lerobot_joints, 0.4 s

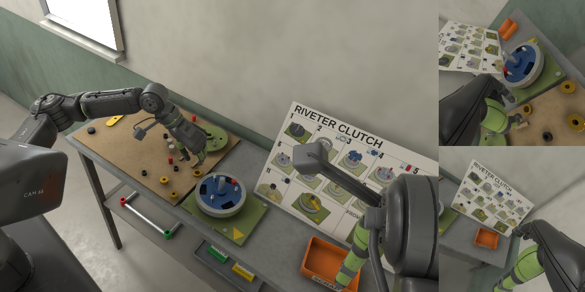R joints 6 124 38 98 -61 87 -152, 358 -339 382, 0 0 -100, 100 0 0, 96, tips 15 -12 123, 21 106 124, 4 106 125, -13 107 122, -28 104 102. L joints 81 47 -69 102 93 -67 -25, 498 122 83, 17 2 -99, -25 97 -2, 13, tips 15 -27 124, 15 -67 126, 7 -43 74, -10 -40 65, -21 -39 59. Torso joints 321. Base. Camera 79 -305 736, 56 44 -70, 67 -74 7
{"right_j1.pos": 5.9, "right_j2.pos": 124.5, "right_j3.pos": 37.9, "right_j4.pos": 98.2, "right_j5.pos": -61.0, "right_j6.pos": 87.5, "right_j7.pos": -152.4, "right_grip.pos": 100, "right_thumb_x.pos": 14.9, "right_thumb_y.pos": -12.0, "right_thumb_z.pos": 123.1, "right_index_x.pos": 21.1, "right_index_y.pos": 105.6, "right_index_z.pos": 124.2, "right_middle_x.pos": 3.9, "right_middle_y.pos": 106.3, "right_middle_z.pos": 125.3, "right_ring_x.pos": -12.5, "right_ring_y.pos": 106.7, "right_ring_z.pos": 121.6, "right_little_x.pos": -28.1, "right_little_y.pos": 104.4, "right_little_z.pos": 102.2, "left_j1.pos": 80.8, "left_j2.pos": 47.1, "left_j3.pos": -68.9, "left_j4.pos": 102.2, "left_j5.pos": 93.3, "left_j6.pos": -66.5, "left_j7.pos": -25.5, "left_grip.pos": 13, "left_thumb_x.pos": 15.4, "left_thumb_y.pos": -27.4, "left_thumb_z.pos": 124.4, "left_index_x.pos": 15.0, "left_index_y.pos": -66.8, "left_index_z.pos": 125.5, "left_middle_x.pos": 6.7, "left_middle_y.pos": -43.1, "left_middle_z.pos": 73.8, "left_ring_x.pos": -9.8, "left_ring_y.pos": -39.8, "left_ring_z.pos": 65.4, "left_little_x.pos": -21.0, "left_little_y.pos": -38.9, "left_little_z.pos": 59.4, "t1.pos": 321.4, "forward.pos": 0.0, "left.pos": 0.0, "turn_left.pos": 0.0}

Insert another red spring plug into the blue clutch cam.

{"right_j1.pos": 5.8, "right_j2.pos": 124.5, "right_j3.pos": 37.9, "right_j4.pos": 98.2, "right_j5.pos": -61.0, "right_j6.pos": 87.5, "right_j7.pos": -152.4, "right_grip.pos": 100, "right_thumb_x.pos": 14.9, "right_thumb_y.pos": -12.0, "right_thumb_z.pos": 123.1, "right_index_x.pos": 21.1, "right_index_y.pos": 105.6, "right_index_z.pos": 124.3, "right_middle_x.pos": 3.9, "right_middle_y.pos": 106.3, "right_middle_z.pos": 125.3, "right_ring_x.pos": -12.6, "right_ring_y.pos": 106.7, "right_ring_z.pos": 121.6, "right_little_x.pos": -28.2, "right_little_y.pos": 104.3, "right_little_z.pos": 102.2, "left_j1.pos": 77.0, "left_j2.pos": 58.2, "left_j3.pos": -65.8, "left_j4.pos": 104.8, "left_j5.pos": 98.4, "left_j6.pos": -67.9, "left_j7.pos": -34.7, "left_grip.pos": 13, "left_thumb_x.pos": 15.5, "left_thumb_y.pos": -27.5, "left_thumb_z.pos": 124.4, "left_index_x.pos": 14.6, "left_index_y.pos": -67.0, "left_index_z.pos": 125.5, "left_middle_x.pos": 6.6, "left_middle_y.pos": -43.3, "left_middle_z.pos": 73.7, "left_ring_x.pos": -9.9, "left_ring_y.pos": -39.9, "left_ring_z.pos": 65.2, "left_little_x.pos": -20.9, "left_little_y.pos": -39.5, "left_little_z.pos": 58.7, "t1.pos": 321.4, "forward.pos": 0.0, "left.pos": 0.1, "turn_left.pos": 0.0}
